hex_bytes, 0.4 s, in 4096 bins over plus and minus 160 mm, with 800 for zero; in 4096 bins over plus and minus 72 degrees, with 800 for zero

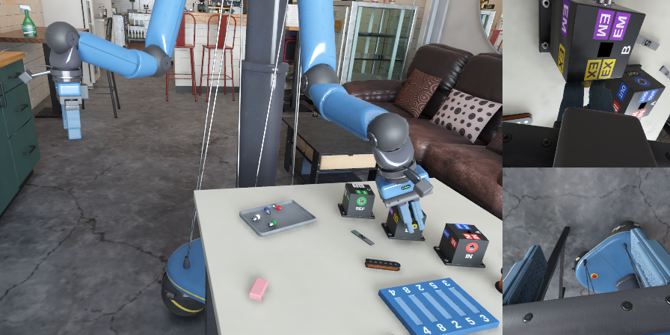R -449 315 925, -1 100 -5, -51 4 86, 94. L 375 409 688, 43 90 -2, 90 -43 -3, 11. Base. Camera 463, 2 40 92, 100 -6 0

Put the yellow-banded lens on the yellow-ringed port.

8008008008008008000007FB81380EA457FD7FAEC6800800800
